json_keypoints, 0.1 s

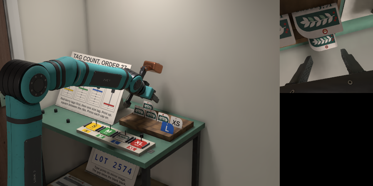R 799 218 79, 73 28 -63, -29 95 9, 67. Camera -355 -1072 786, 60 71 -37, 76 -65 -2
{"arm": {"points": [711.8, 184.9, 154.7, 811.5, 176.4, 75.4, 786.6, 259.7, 83.1]}}

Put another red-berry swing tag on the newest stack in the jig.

{"arm": {"points": [711.4, 185.4, 150.1, 811.6, 177.0, 71.3, 786.5, 260.3, 79.0]}}
